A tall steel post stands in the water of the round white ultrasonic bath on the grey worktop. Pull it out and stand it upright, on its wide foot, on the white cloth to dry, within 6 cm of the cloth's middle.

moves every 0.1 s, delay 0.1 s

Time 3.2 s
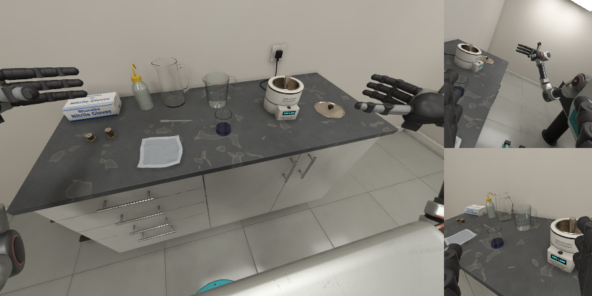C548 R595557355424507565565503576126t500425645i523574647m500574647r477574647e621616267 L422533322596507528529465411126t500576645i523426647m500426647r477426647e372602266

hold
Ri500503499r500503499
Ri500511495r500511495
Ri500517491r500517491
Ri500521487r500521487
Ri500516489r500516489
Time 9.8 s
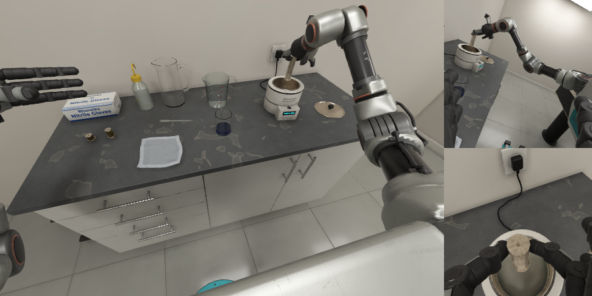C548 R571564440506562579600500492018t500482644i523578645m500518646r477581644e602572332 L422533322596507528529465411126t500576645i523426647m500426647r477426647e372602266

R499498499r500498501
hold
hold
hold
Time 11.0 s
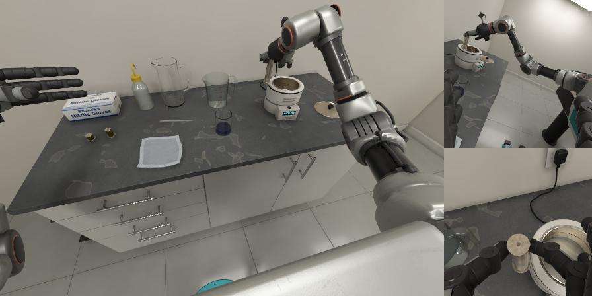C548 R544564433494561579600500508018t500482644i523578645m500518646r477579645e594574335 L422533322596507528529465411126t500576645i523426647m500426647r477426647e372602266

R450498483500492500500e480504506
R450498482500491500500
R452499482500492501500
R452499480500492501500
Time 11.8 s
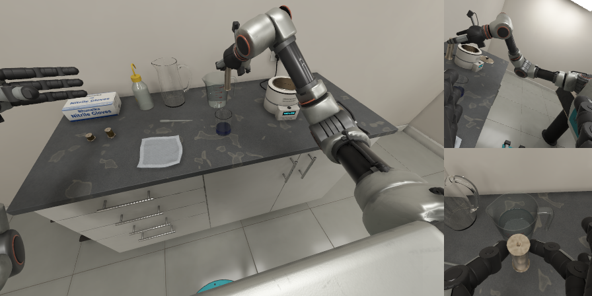C548 R500564416475561575595500532018t500482644i523578645m500518646r477579645e575577340 L422533322596507528529465411126t500576645i523426647m500426647r477426647e372602266

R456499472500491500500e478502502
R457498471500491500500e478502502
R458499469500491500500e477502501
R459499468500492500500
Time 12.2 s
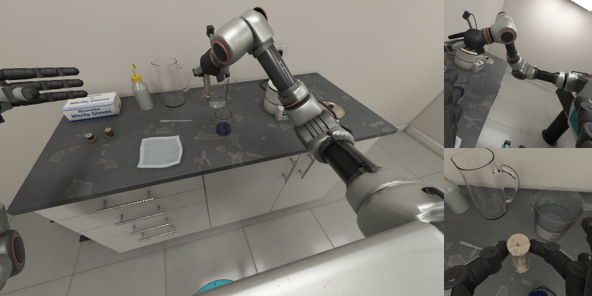C548 R482564405466561571590500543018t500482644i523578645m500518646r477579645e565578341 L422534322596507528529465411126t500576645i523426647m500426647r477426647e372602266

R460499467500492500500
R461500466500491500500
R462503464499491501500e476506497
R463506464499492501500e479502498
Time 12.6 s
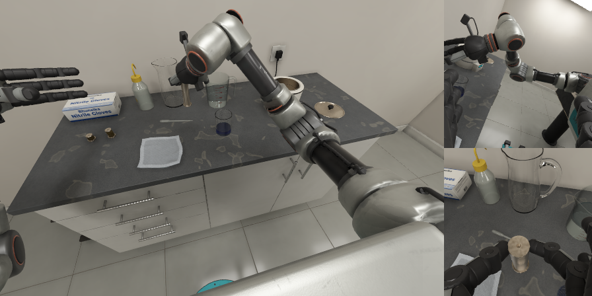C548 R462564389456561566583499555000t500489642i523578645m500507642r477579645e555578341 L422534322596507528529465411126t500576645i523426647m500426647r477426647e372602266

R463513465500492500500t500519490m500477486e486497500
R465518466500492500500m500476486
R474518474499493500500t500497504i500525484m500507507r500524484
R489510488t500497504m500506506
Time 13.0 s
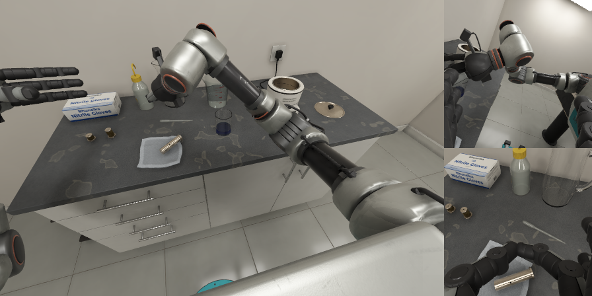C548 R446570373449561560576500565000t500492641i523579645m500504641r477580645e547579340 L422533322596507528529465411126t500576645i523426647m500426647r477426647e372602266

Rt500499503m500504505
R501500501t500502501m500498502
R500500500t500495500m500505500
R499500497500497498500t500489500m500511500
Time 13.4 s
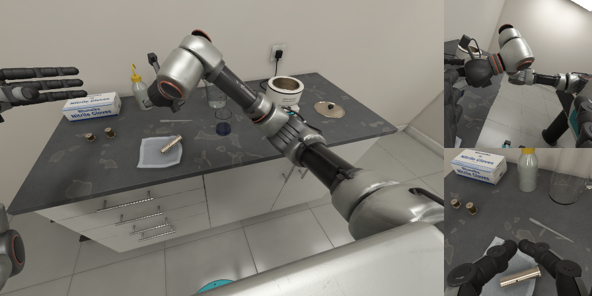C548 R444572371448562559575500566000t500490645i523602630m500508647r477602630e545581339 L422533322596507528529465411126t500576645i523426647m500426647r477426647e372602266

R498500496501493496500t500484500m500517500
R498501495501489493500t500481500m500519500
R499503494500487492500t500483500m500516500
R498504494500485491500
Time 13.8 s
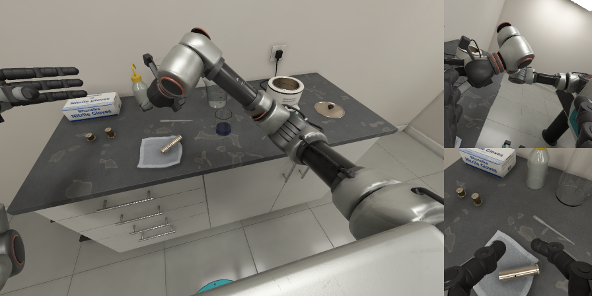C548 R444572369446565553566494575034t500474645i523602629m500525647r477603629e546579340 L422533322596507528529465411126t500576645i523426647m500426647r477426647e372602266

R498505494500485491500t500494500
R498507495500485491500
R499508496500485491500
R499508497501485491500
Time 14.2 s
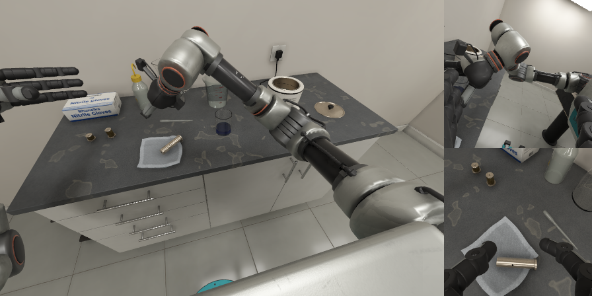C548 R443575366445573540545486588049t500466645i523602629m500533647r477603629e547576341 L422533322596507528529465411126t500576645i523426647m500426647r477426647e372602266

R499508497501485491500e496495501
R498508497500485490500e494496500
R498508498500485490500
R498509498500485491500
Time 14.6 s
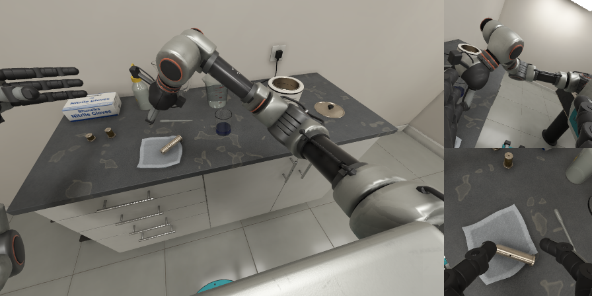C548 R442579365448581529521480596049t500466645i523602629m500533647r477603629e545574342 L422534322596507528529465411126t500576645i523426647m500426647r477426647e372602266

R499509498500485491500
R499509499501485491500
R499509499501485491500
R499508499500485491500
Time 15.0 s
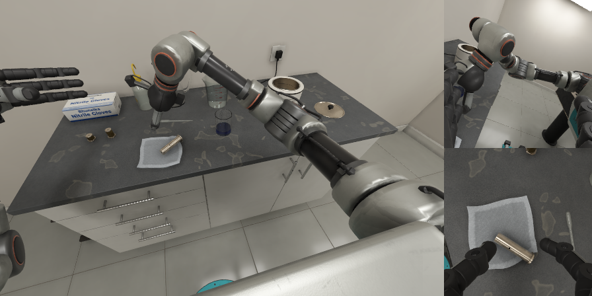C548 R442583364455587518495477597049t500466645i523602629m500533647r477603629e542570342 L422534322596507528529465411126t500576645i523426647m500426647r477426647e372602266

R499509499500485491500
R499509499501485491500
R499509499501485490500
R498509499500485490500
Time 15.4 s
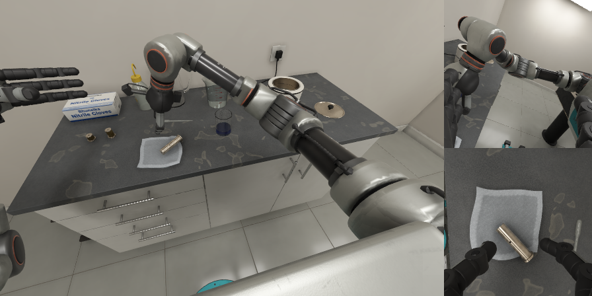C548 R442588363465593509470479593049t500466645i523602629m500533647r477603629e538567342 L422534322596507528529465411126t500576645i523426647m500426647r477426647e372602266

R498509500500485491500
R499509500501485491500
R499509500501485491500
R499509499501485491500
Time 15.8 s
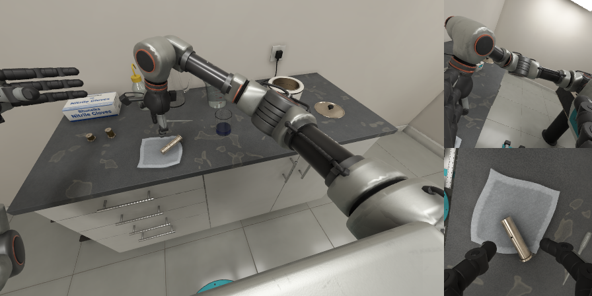C548 R441592363477597503446485583049t500466645i523602629m500533647r477603629e532562341 L422534322596507528529465411126t500576645i523426647m500426647r477426647e372602266

R499510499501485491500
R498509499501485491500
R498510500501486491500
R499512500501487491500e485489495
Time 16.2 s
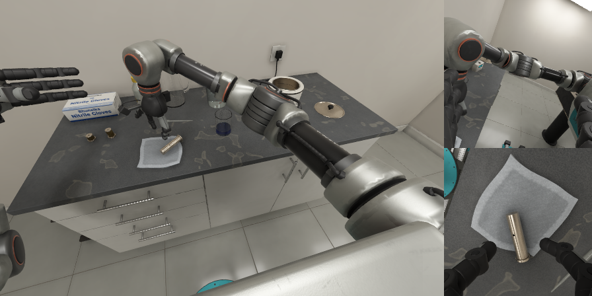C548 R441596363491600500427493568049t500466645i523602629m500533647r477603629e524559339 L422534322596507528529465411126t500576645i523426647m500426647r477426647e372602266

R499514500501489493500e488495495
R500517500500493496500
R500518499
R500511500
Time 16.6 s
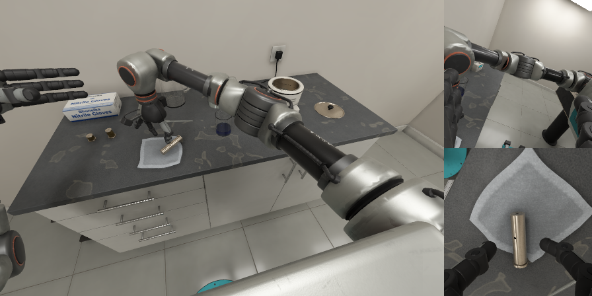C548 R441604363500600500418500557049t500466645i523602629m500533647r477603629e519557337 L422534322596507528529466411126t500576645i523426647m500426647r477426647e372603266

R500503500
hold
R500500500
hold
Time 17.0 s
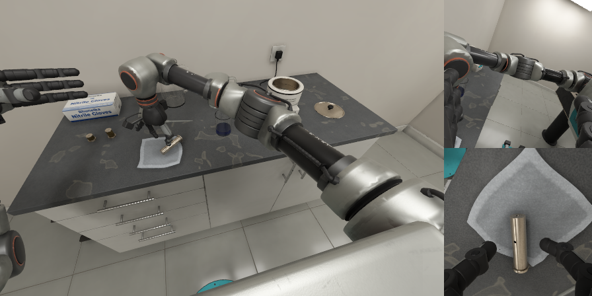C548 R441605362500600500418500557049t500466645i523602629m500533647r477603629e519559337 L422534322596507528529465411126t500576645i523426647m500426647r477426647e372603266

hold
R500501501
hold
hold
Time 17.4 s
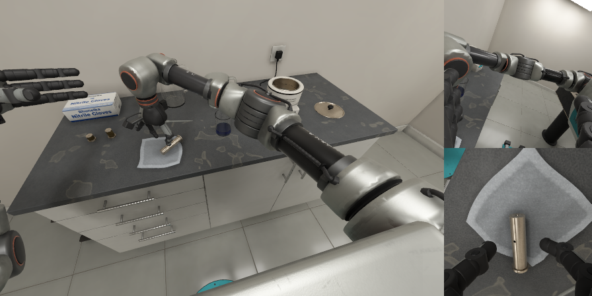C548 R441605363500600500418500557049t500466645i523602629m500533647r477603629e519559337 L422534322596507528529465411126t500576645i523426647m500426647r477426647e372603266

R500501500t500501500m500499500
R500508500t500505500m500495500
R499516500
R499522499500501500500t500505500m500495500
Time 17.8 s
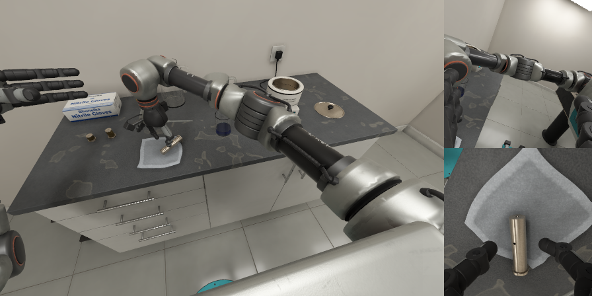C548 R441608363500600500418500557045t500468645i523602629m500531647r477603629e519560337 L422534322596507528529465411126t500576645i523426647m500426647r477426647e372603266

R499524499t500506500m500495500
R500521500t500506500m500495500
R500515500t500506500m500495500
R500509500t500506500m500495500
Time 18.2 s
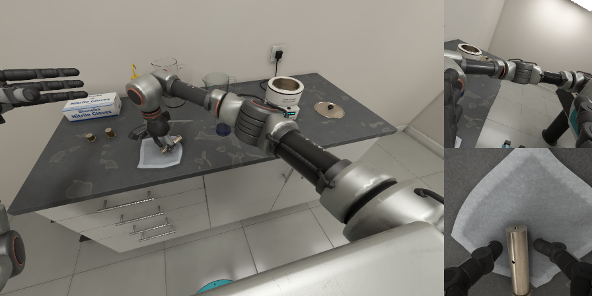C548 R441618362500600500418500557033t500474645i523602629m500525647r477603629e519565336 L422534322596507528529465411126t500576645i523426647m500426647r477426647e372603265

R500505500t500506500m500495500
Rt500506500m500495500
Rt500501500m500495500
Rm500494500
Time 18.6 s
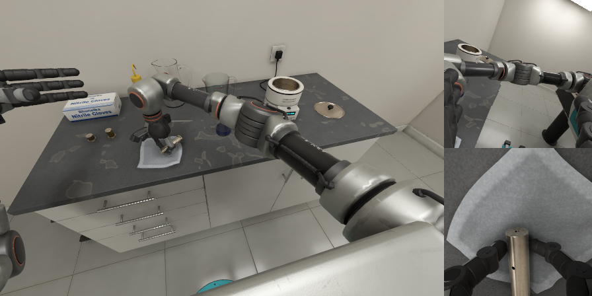C548 R441619363500600500418500557023t500479645i523602629m500520647r477603629e519566336 L422534322596507528529465411126t500576645i523426647m500426647r477426647e372603266

Rt500508497i500499501m500489496r500499501
Rt500516494i500496503m500479491r500496503
Rt500522491i500493506m500471485r500493506
Ri500494505r500494505
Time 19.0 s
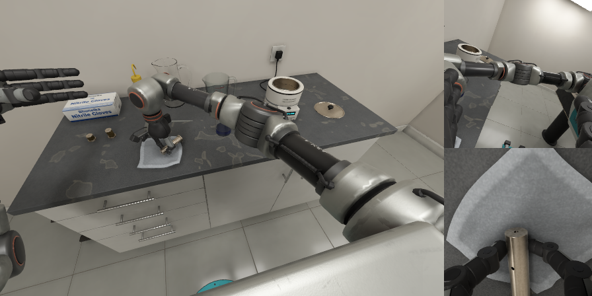C548 R441619363500600500418500557019t500480645i523600632m500517647r477600632e519566336 L422534322596507528529465411126t500576645i523426647m500426647r477426647e372603266

Ri500494505m500472486r500494505
Ri500494505r500494505
R500499500i500494504r500494504
R500496501
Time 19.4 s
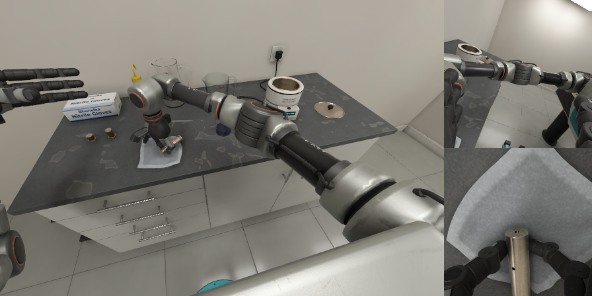C548 R441619363500600500418500557018t500481645i523593638m500517646r477593637e519566335 L422534322596507528529465411126t500576645i523426647m500426647r477426647e372603266

R500492502500501500500i500496502r500496502
R500487504498504501500i500495503r500495503
R500485507497507503500i500494503r500494503
R500484509496509504500i500494503r500494503
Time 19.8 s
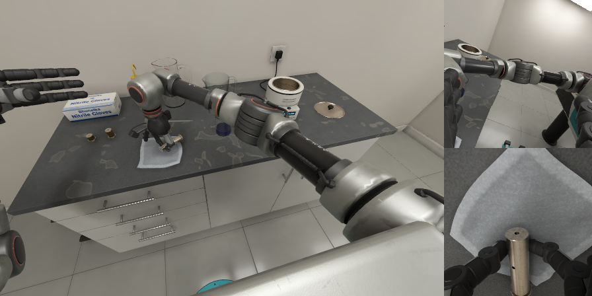C548 R441616364498600498421500561019t500481645i523587641m500517647r477587641e519564336 L422534322596507528529465411126t500576645i523426647m500426647r477426647e372603265

R501484510495510504500
R501485509495510505500i500496502r500495502
R502487509495510505500i500496502r500495502
R503487509495510506500
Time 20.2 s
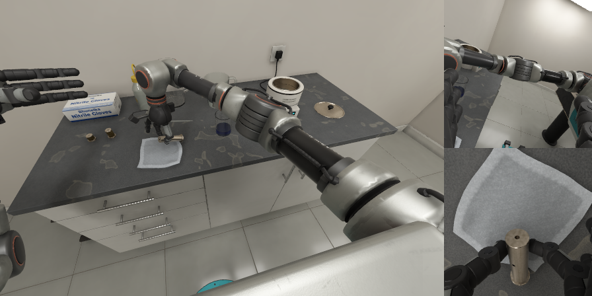C548 R441609368490599491431500572018t500481645i523581644m500517647r477580644e520562337 L422534322596507528529465411126t500576645i523426647m500426647r477426647e372603265

R504487509495509506500
R506488509495509506500
R507488509495509507500
R508488509496508506500
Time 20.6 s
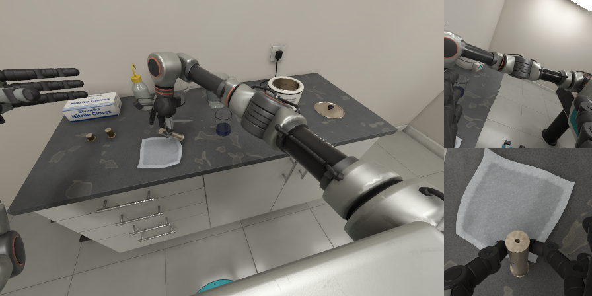C548 R443604372479597485442500581018t500481645i523579645m500517647r477578645e524562338 L422534322596507528529465411126t500576645i523426647m500426647r477426647e372603265

R509487508497507505500
R509488507498505504500
R508491505499502502500
R505494502
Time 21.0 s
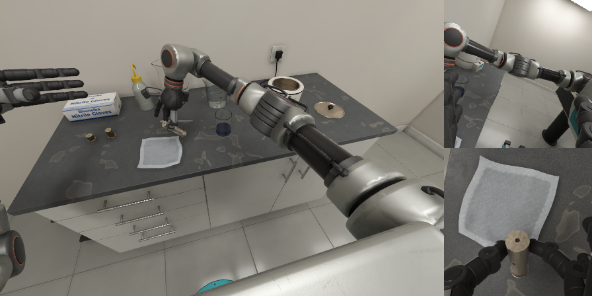C548 R446600375471594483450500586018t500481645i523579645m500517647r477578645e531563340 L422534322596507528529465411126t500576645i523426647m500426647r477426647e372603265

hold
hold
hold
R500499500
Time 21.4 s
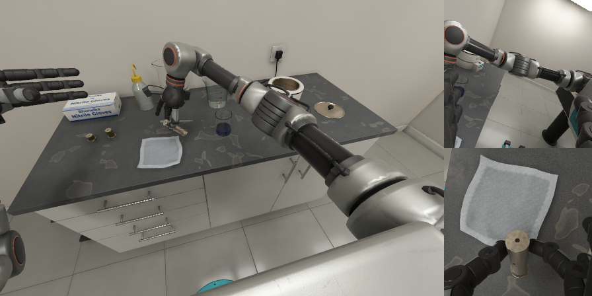C548 R447599376470594483450500586018t500481645i523579645m500517647r477578645e532562341 L422534322596507528529465411126t500576645i523426647m500426647r477426647e372603265

hold
R500498500500501501500t500526487m500463478
R500496500500503504500t500528486i500499500m500461476
R501494499499506506500
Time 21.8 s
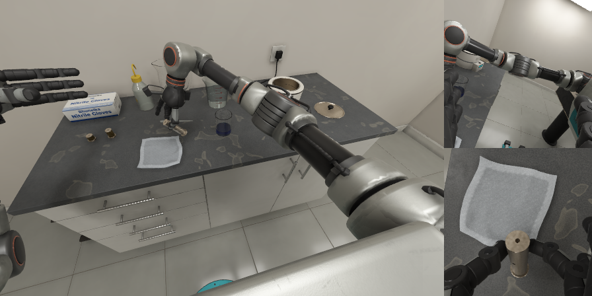C548 R447599376470594483450500587018t500481645i523579645m500517646r477578645e532563341 L422534322596507528529465411126t500576645i523426647m500426647r477426647e372603265

R502492498498508509500
R500491497498509511500
R499491496498510512500
R498493495498510513500e521525498
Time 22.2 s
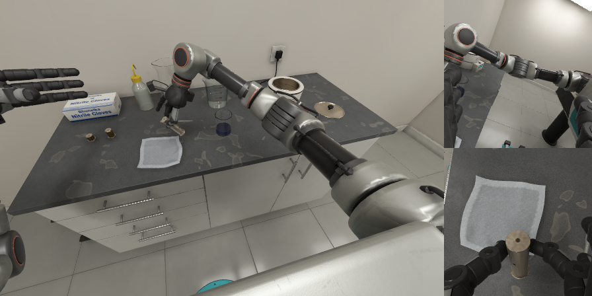C548 R446595375454587486463495593018t500482644i523578645m500517646r477578645e540568342 L422534322596507528529465411126t500576645i523426647m500426647r477426647e372603265

R497494493498510513500
R496496492498511513500
R496497492498511513500
R496499491498510512500
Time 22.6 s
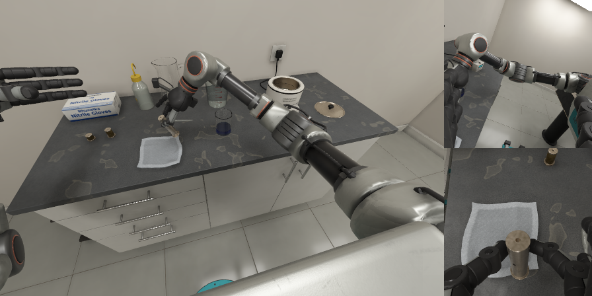C548 R444593372435576493480492598018t500482644i523578645m500517646r477578645e549578340 L422533322596507528529465411126t500576645i523426647m500426647r477426647e372602266

R495500491498510513500
R495501491498511513500
R495502491498511513500
R495503491498510513500
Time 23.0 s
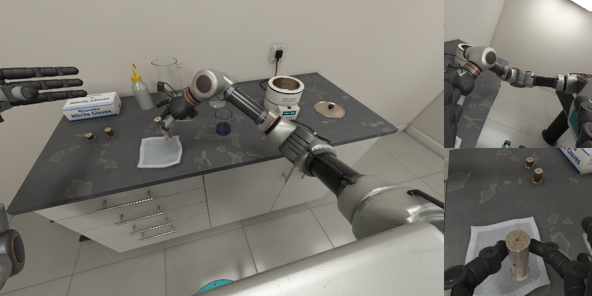C548 R442592369423563501496493600018t500482644i523578645m500517646r477578645e556589336 L422533322596507528529465411126t500576645i523426647m500426647r477426647e372602266

R495503491498510513500
R494507490498508510500
R493516489499504505500e500521486
R494519491e498516488
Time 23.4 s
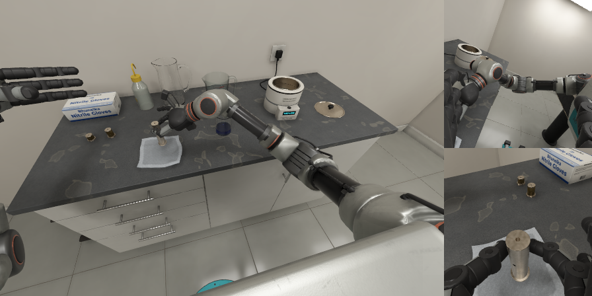C548 R439595365413548512512497599018t500482644i523578645m500517646r477578645e560600330 L422533322596507528529465411126t500576645i523426647m500426647r477426647e372602266

R496517496500500501500e500510492
R499513499
R501510500
R501506500
